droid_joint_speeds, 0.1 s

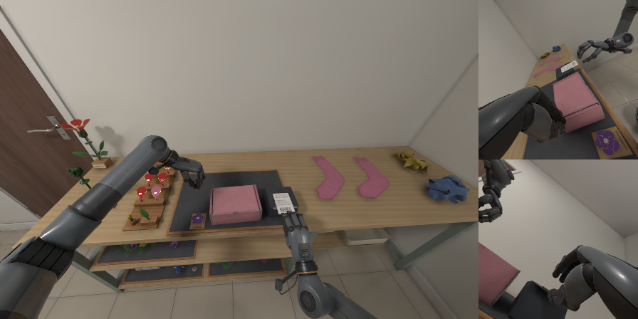R joints -18 47 -36 106 -114 -54 144, 455 -189 99, 94 5 -34, 34 0 94, 22, tips 17 28 124, 25 66 125, 6 67 125, -14 67 121. L joints 40 45 -26 93 89 -80 -37, 591 151 158, -9 -9 -99, -26 96 -6, 0, tips 16 -40 124, 24 -51 125, 6 -51 124, -13 -52 121. Torso joints 670. Base. Camera 137 -4 638, 79 -3 -61, -4 -100 0

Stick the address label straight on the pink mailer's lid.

[0.01, -0.03, -0.01, -0.13, -0.11, -0.21, 0.10, 0.75, 0.000, 0.000, 0.000, 0.000, 0.000, 0.000, 0.000, 0.000, 0.000, 0.000, 0.000, 0.000, -0.01, 0.01, 0.01, 0.00, 0.01, 0.00, -0.01, 1.00, 0.000, 0.000, 0.000, 0.000, 0.000, 0.000, 0.000, 0.000, 0.000, 0.000, 0.000, 0.000, 0.001, 0.000, 0.000, 0.00]
